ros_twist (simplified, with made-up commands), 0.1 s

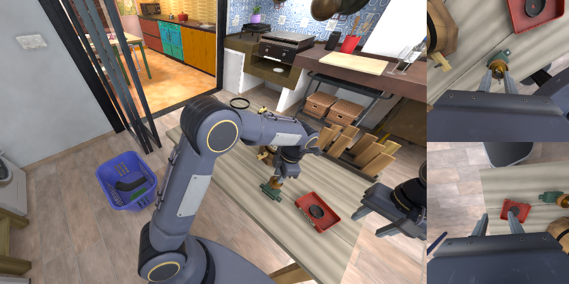R 372 -244 213, 0 0 -100, 30 95 0, 44. L 467 -10 132, 0 0 -100, -88 -48 0, 27. Base. Camera 43 40 657, 62 36 -70, 50 -86 0

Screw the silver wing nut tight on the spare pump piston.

right_twist: {linear: {x: 0.000, y: 0.000, z: 0.000}, angular: {x: 0.00, y: 0.00, z: 0.00}}
right_gripper: {position: 0.044}
left_twist: {linear: {x: -0.005, y: -0.004, z: 0.002}, angular: {x: 0.02, y: 0.02, z: 0.01}}
left_gripper: {position: 0.000}
cmd_vel: {linear: {x: 0.000, y: 0.000}, angular: {z: 0.00}}
